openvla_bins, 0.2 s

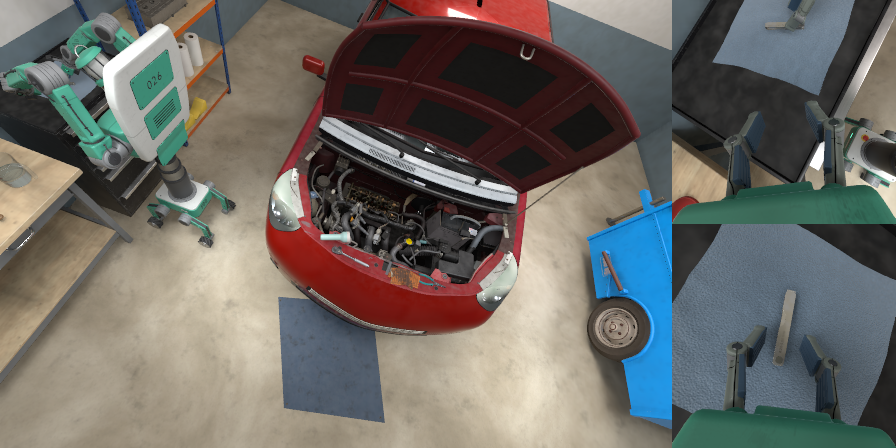R -1580 -850 1689, -72 35 60, -6 -89 45, 43. L -1521 -672 1485, -36 -20 91, 92 -22 31, 50. Base. Camera 1633, 19 -45 -87

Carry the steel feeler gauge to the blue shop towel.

144 117 107 129 127 129 154 128 128 128 128 128 128 111 128 128 128
